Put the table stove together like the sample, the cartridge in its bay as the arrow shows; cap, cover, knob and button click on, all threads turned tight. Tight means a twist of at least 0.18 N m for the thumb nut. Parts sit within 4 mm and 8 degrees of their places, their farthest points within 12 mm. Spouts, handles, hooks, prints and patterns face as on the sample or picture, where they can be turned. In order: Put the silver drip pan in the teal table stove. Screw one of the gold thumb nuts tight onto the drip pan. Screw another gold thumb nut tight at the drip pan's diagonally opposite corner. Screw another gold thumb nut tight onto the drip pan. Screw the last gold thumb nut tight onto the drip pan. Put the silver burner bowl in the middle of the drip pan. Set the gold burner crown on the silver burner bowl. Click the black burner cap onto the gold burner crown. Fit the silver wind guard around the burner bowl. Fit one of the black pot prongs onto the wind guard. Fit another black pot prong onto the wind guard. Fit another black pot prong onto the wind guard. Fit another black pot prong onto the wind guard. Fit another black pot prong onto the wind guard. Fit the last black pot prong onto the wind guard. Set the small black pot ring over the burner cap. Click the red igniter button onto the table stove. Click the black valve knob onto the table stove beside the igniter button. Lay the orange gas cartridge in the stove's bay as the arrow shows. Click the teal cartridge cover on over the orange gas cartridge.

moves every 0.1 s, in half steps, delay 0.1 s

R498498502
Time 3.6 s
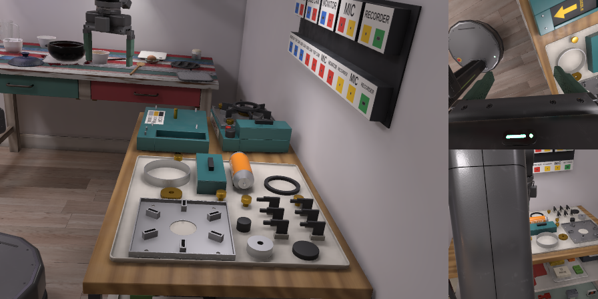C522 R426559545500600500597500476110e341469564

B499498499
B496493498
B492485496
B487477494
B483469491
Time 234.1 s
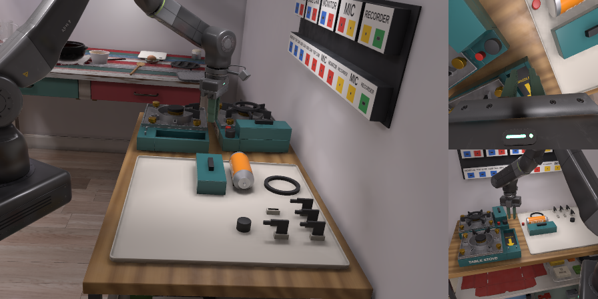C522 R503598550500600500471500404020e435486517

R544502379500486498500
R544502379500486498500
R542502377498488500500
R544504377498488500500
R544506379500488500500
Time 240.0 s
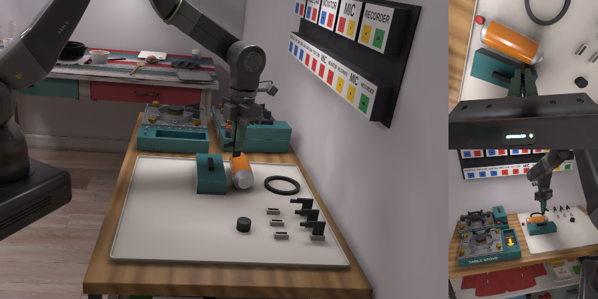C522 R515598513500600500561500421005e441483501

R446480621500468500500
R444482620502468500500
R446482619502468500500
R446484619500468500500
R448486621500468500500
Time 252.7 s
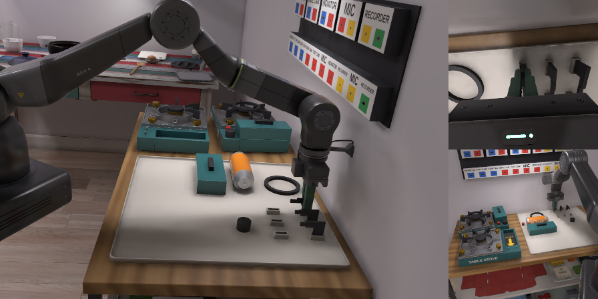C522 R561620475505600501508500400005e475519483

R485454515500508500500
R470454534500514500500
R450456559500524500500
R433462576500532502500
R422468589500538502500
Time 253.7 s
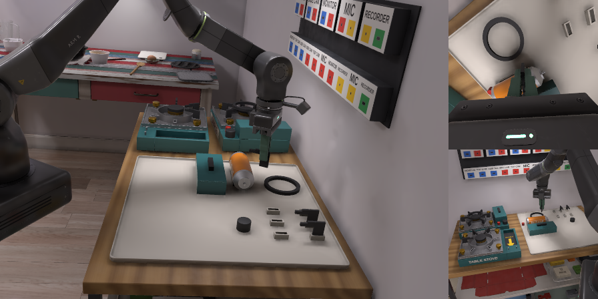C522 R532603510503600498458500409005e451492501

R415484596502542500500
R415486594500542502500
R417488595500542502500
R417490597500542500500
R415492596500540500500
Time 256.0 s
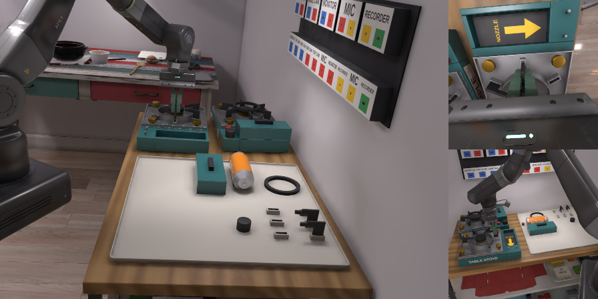C522 R471602580500600495400500491005e418486533

R500498498500500498500
hold
hold
R498504500
R496510500500502500500
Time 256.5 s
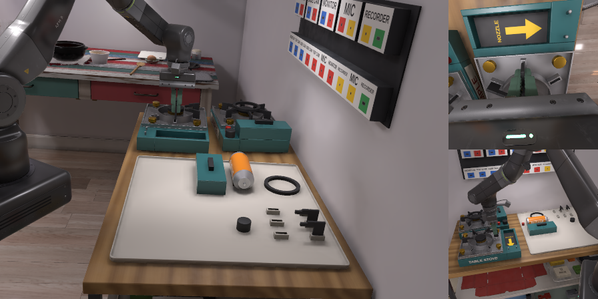C522 R471602580501600495400500491005e418486533

R498516498
R498518498
R498520498
R498520498
R500512498
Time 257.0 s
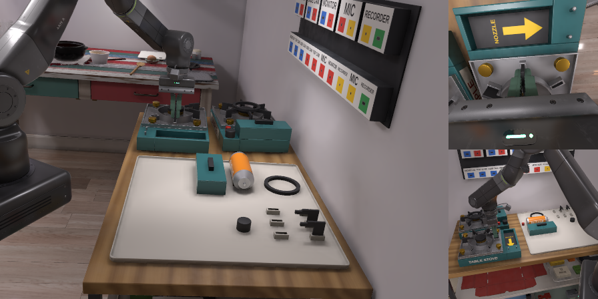C522 R471607580501600495400500492005e419488535

hold
hold
R498500498500500500511
hold
hold
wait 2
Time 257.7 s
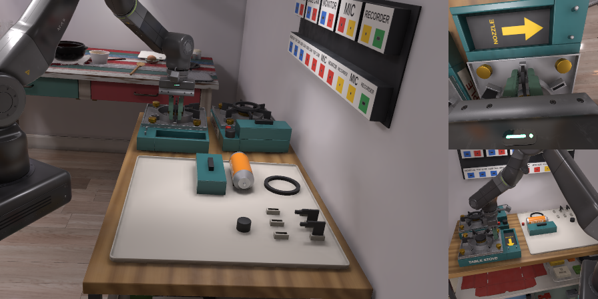C522 R471608580500600495400500492016e419488535

hold
R498478500
R500460498
R502458494500498500500
R509466485500494500504
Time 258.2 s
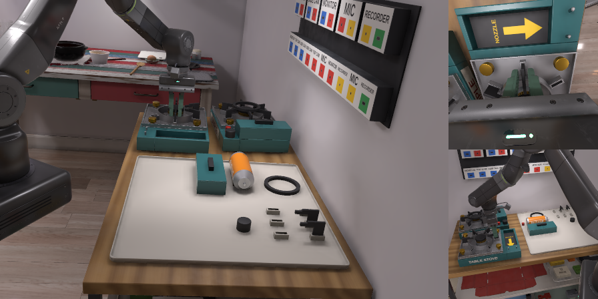C522 R471603580500600495400500492016e418486533

R527476464500486500500
R544484441500478500500
R560490420500470500500
R571492405500464500500
R575496397502462500500
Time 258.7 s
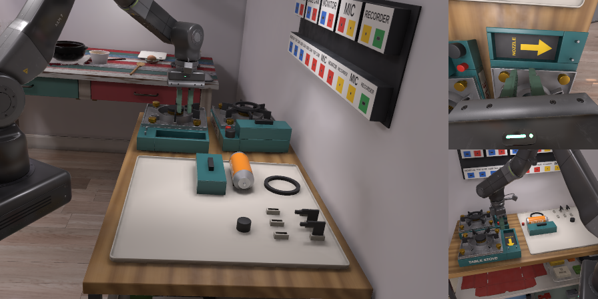C522 R482598566501600495404500473020e424482523

R577498397502462500500
R575500397500462500500
R575500397500462500500
R575502399500460500500
R575504399500460498500
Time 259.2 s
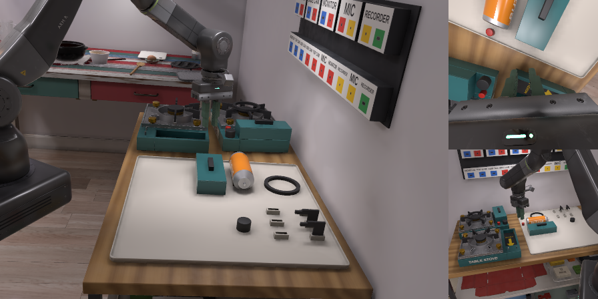C522 R503598538502600498419500441020e436483511

R575504399498462498500
R575502397498462498500
R575504397500460500500
R575506397500460498500
R575508399500462498500
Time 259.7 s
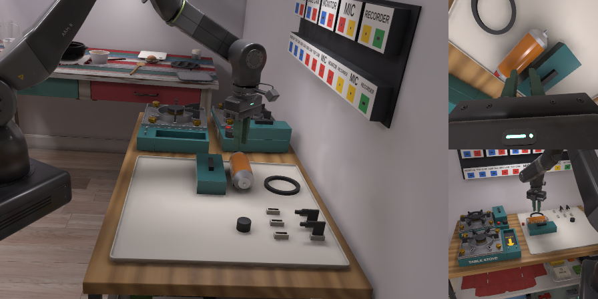C522 R525600511503600499446500416020e449489499

R575508399498462498500
R575508399498462498500
R575510399498462498500
R575512399500462498500
R573514401500462498500
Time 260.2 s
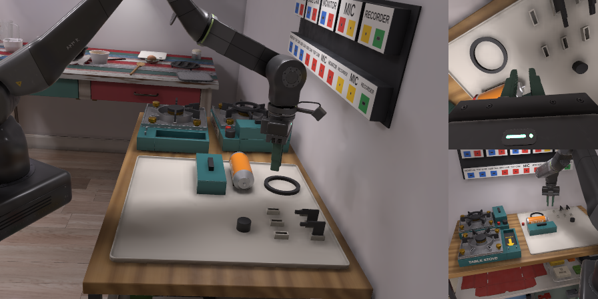C522 R546603484504600499479500402020e464501485

R566516408498464498500
R557516422498470498500
R540516445500478498500
R522516467500486498500
R509508487
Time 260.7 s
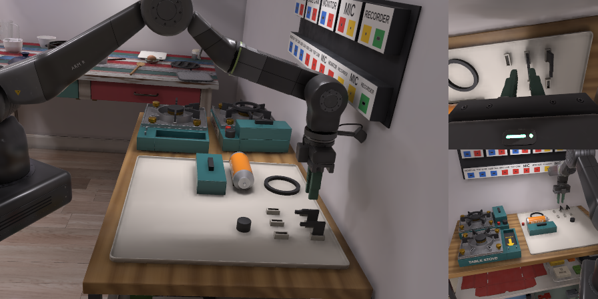C522 R562608464505600501506501400020e473515476

R502502496
hold
hold
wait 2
R496496502
hold
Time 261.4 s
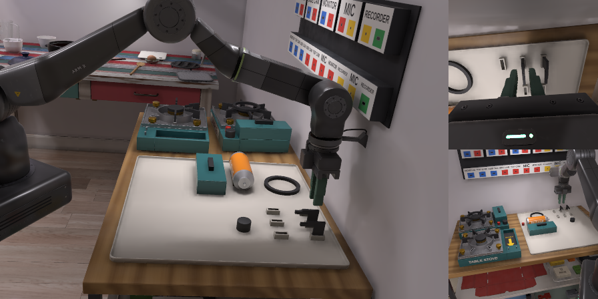C522 R562608463505600501507500400020e474516476

hold
hold
R498512500
R498528500
R498538500
R496540500
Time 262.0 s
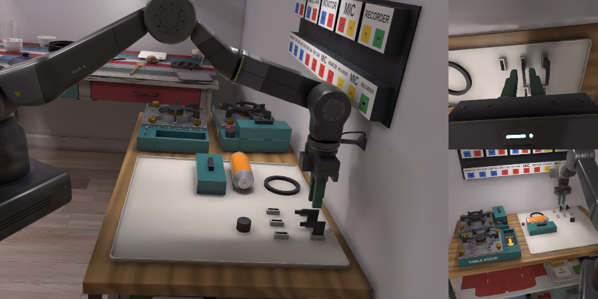C522 R563612463505600501507500400020e475518476

R496536500
R498528500
R498516500
hold
hold
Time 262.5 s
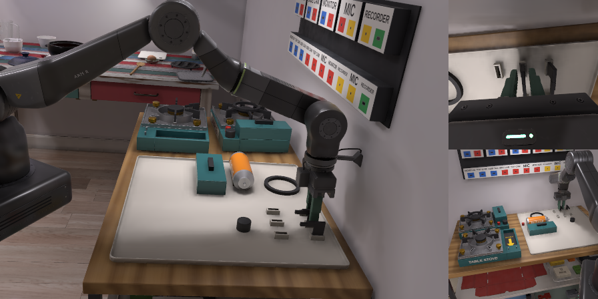C522 R562620463505600501507500400020e476521476

R498496500500500500480
hold
hold
hold
hold
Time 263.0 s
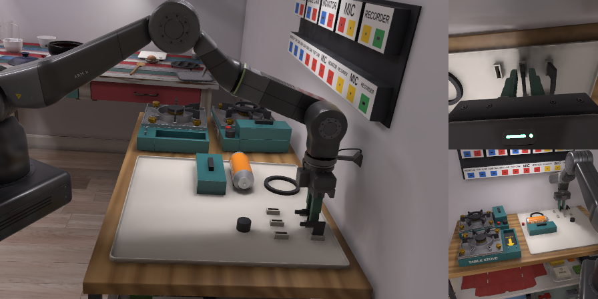C522 R562620463505600501507500400005e476521476

hold
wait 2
R498482500
R496466504500498500500
R483460519500490500500
R467468540498480500500
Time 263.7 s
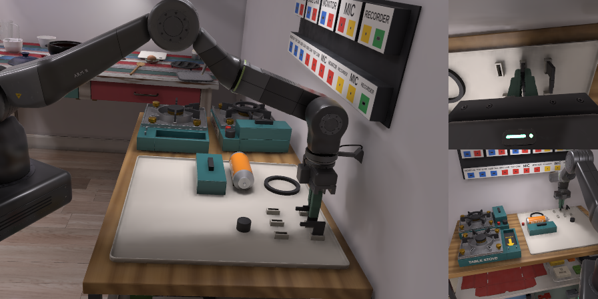C522 R562616464505600501509500400005e474517477

R450466565498468500500
R436466584498458502500
R427466595498450502500
R423468601498448504500
R421470603500448504500
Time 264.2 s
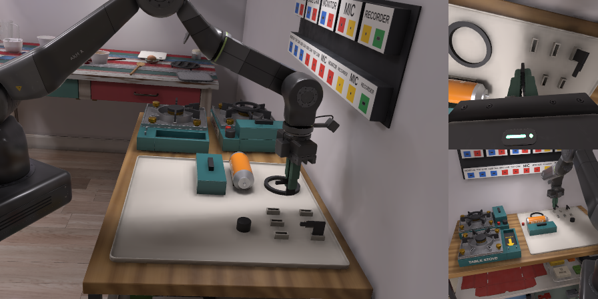C522 R546607484504600500544498410005e462500488

R421472601500448502500
R421474601500446502500
R421474603500446502500
R423476603500448502500
R421476601500448502500
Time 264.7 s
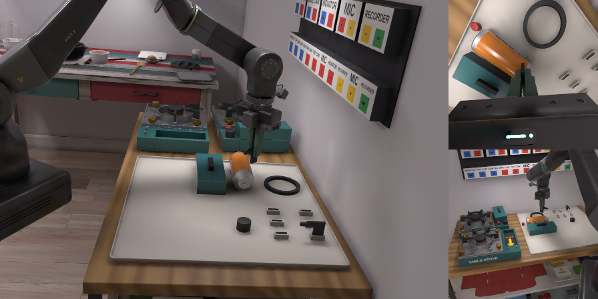C522 R525601512502600501581499442005e447488501

R421478601500446502500
R421478603500446502500
R421480603502448502500
R421480603502448502500
R421482603502446502500
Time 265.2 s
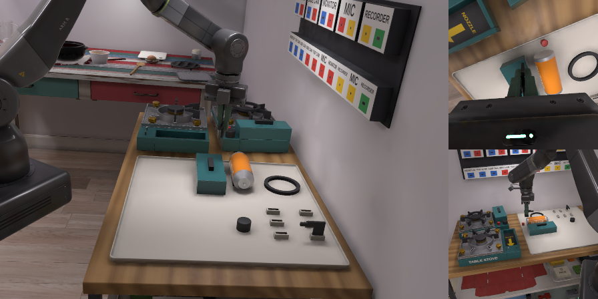C522 R504595539500600501599500488005e433482512

R421484603502446502500
R419486603502446502500
R419488603502448502500
R421490603502448500500
R421492603502446500500
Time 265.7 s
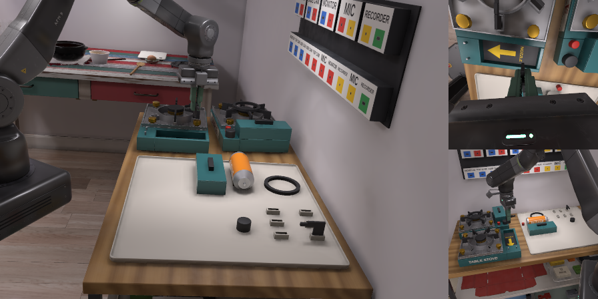C522 R483592567498600501593501537005e421481523

R421496603502446502500
R421500603504446502500
R421506603504446502500
R423512599504448500500
R434524588504456500500
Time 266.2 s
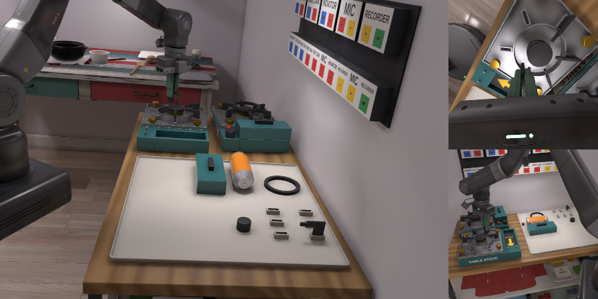C522 R461593595496600502562501578005e411485536

R447534569502464500500
R467538542502478502500
R485534519502490500500
R496520504
hold
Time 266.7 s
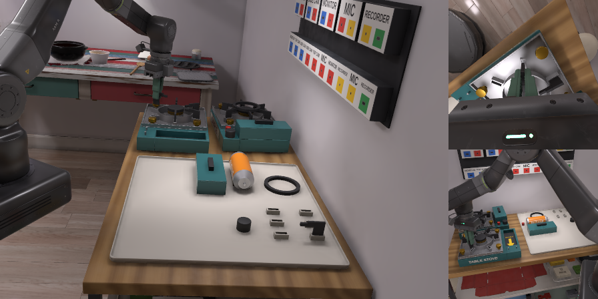C522 R451602609495600502543500590005e409491544

hold
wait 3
R502498496
hold
hold
hold
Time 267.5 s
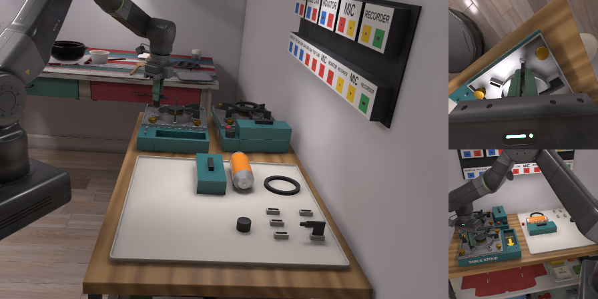C522 R452602608496600502543500590005e409491544

R498504498
R498510498500502500500
R500516500
R500518500
R500520498
R500518498502500500500
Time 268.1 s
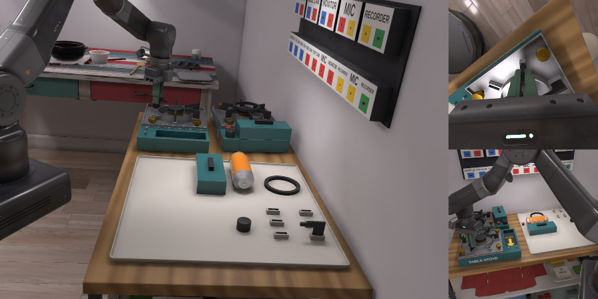C522 R452606608495600502544500590005e410493546

R498510498
hold
R498500500
hold
R500500498500500500511
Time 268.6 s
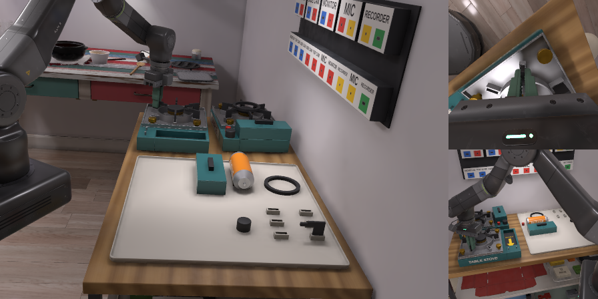C522 R452608608495600503544500590005e410494546

hold
hold
hold
hold
R498498500
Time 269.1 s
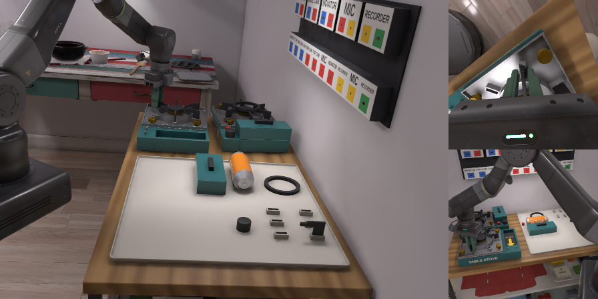C522 R452608608495600503544500590016e410494546

hold
hold
hold
hold
hold
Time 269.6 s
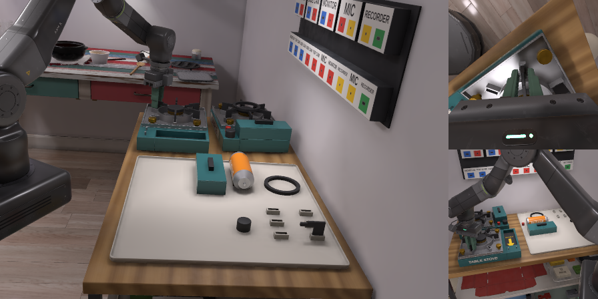C522 R452608608495600503544500590016e410494546

R500478498
R500460496500500500504
R505454490500504500500
R513462479500510500500
R529472456500520500500
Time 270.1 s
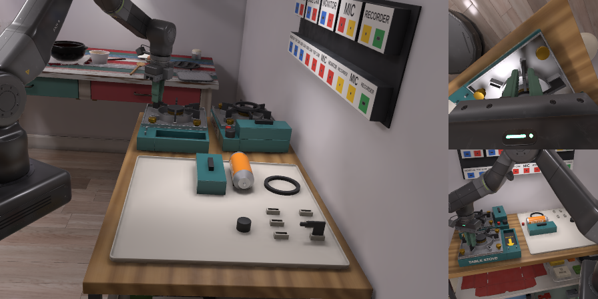C522 R452601607495600503545500589019e410490542

R545478431498532500500
R560486410498542500500
R569490398498546498500
R571494395498548498500
R571496395496550498500
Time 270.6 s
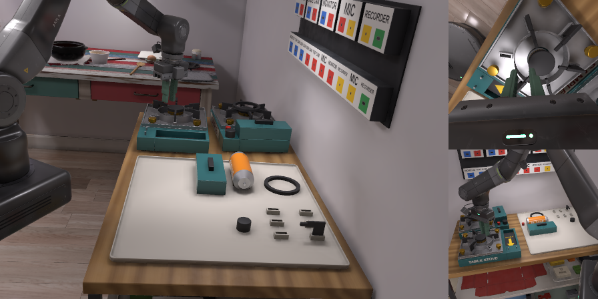C522 R467596586497600503573500568020e417483530

R571498393496550500500
R571498393498550500500
R571500393498550498500
R571500395498550498500
R571502393498550498500
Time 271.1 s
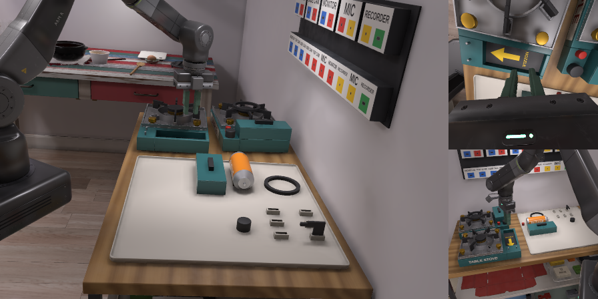C522 R488596558499600502596501528020e427481517

R571502393498550498500
R571504395498548498500
R571504395500548498500
R569504394500550498500
R569504392500550498500
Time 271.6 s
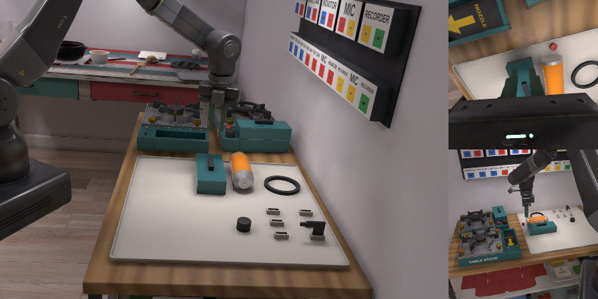C522 R508598529501600502598500481020e438483505

R571506395498550498500
R571506395498550496500
R569506394500550496500
R569506392502550498500
R569508394502550498500
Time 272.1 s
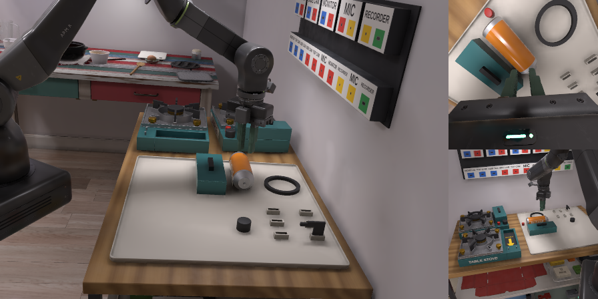C522 R528600501503600502579498439020e451489493

R569510394500548498500
R571510395500548498500
R571510395500550496500
R569512394502550496500
R567514396502548498500
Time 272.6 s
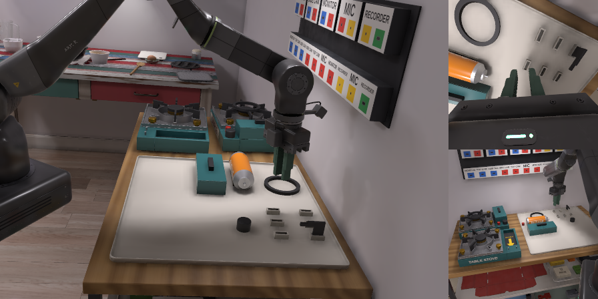C522 R548603472505600501543499410020e465502479

R562516406502544498500
R556516420500538496500
R538516440500528498500
R523514463500518498500
R509508485500508498500
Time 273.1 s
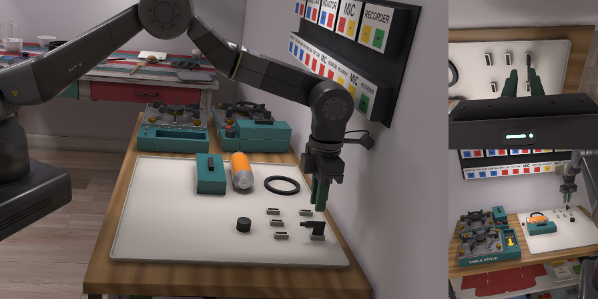C522 R562608451506600501509500400020e474516470

hold
hold
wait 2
R498498502
hold
R498498502
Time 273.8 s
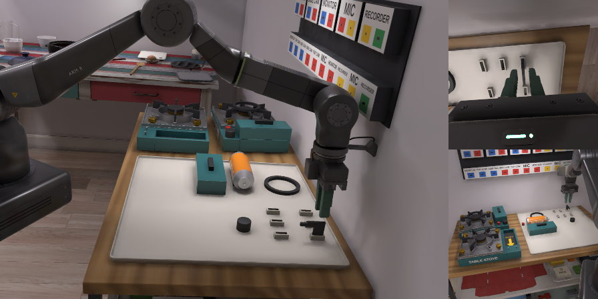C522 R563608450507600501508500400020e474517469

hold
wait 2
R496512500
R496528500
R496538500
R498540500
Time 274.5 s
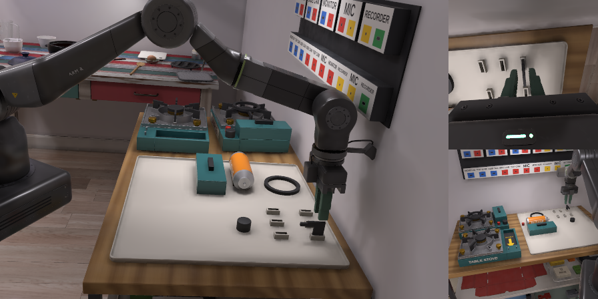C522 R563613450507600501508500400020e475519469

R498536500
R498528500
R498514500
hold
hold
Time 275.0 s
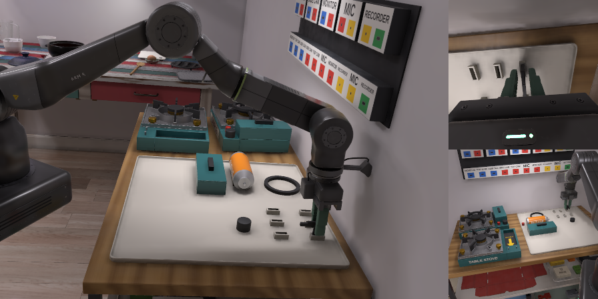C522 R563620450507600501508500400020e477522469

R498496500500500500480
hold
R498498500
hold
hold
